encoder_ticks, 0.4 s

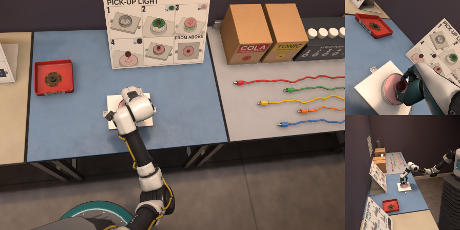R joints 16 32 108 30 -83 7, 504 -369 69, 0 -1 -100, 100 4 0, 19, tips 15 23 124, 15 71 126, 6 44 73, -10 40 64, -22 39 59. Torso joints 365. Base. Camera 82 -281 1075, 31 -22 -92, -32 -94 12
2234,2410,3276,2393,1099,2127,19,15,23,124,15,71,126,6,44,73,-10,40,64,-22,39,59,365,0,0,2048

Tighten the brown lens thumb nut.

2341,2492,3110,2794,1030,1588,19,15,23,124,15,71,125,6,44,74,-10,40,66,-21,40,59,365,0,0,2048
